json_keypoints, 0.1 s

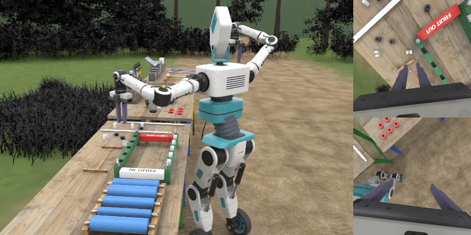R 309 -403 427, 0 0 -100, 0 -100 0, 128. L 238 609 168, 0 0 -100, -95 -31 0, 29. Base. Camera -1280 1467 721, 73 -61 -29, -64 -77 1
{"right": {"points": [309.2, -402.7, 547.1, 309.2, -328.7, 427.2, 309.3, -476.7, 427.1]}, "left": {"points": [237.6, 609.7, 288.4, 214.5, 601.7, 168.4, 261.2, 617.0, 168.4]}, "base": [0.0, 0.0, 0.000]}

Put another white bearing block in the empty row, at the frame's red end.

{"right": {"points": [309.6, -403.0, 547.0, 309.5, -329.0, 427.0, 309.6, -477.0, 426.9]}, "left": {"points": [263.2, 578.6, 285.8, 238.4, 567.7, 165.8, 288.2, 589.0, 165.8]}}
